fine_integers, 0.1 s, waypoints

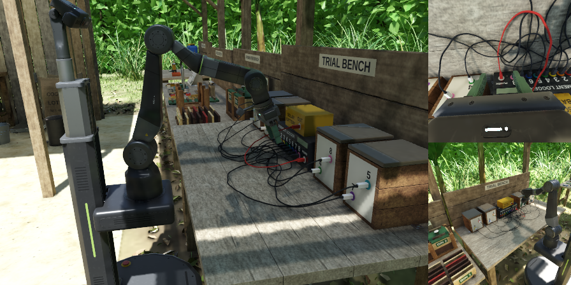R 562 -136 141, 35 0 -94, -1 100 0, 60. Base. Camera 151 -1291 512, 15 94 -30, 99 -17 -3
56235,-13619,14117,-130,27867,27,5981,0,0,0

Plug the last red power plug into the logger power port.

50510,-13595,17879,-98,27815,4,5982,12,-1,-2
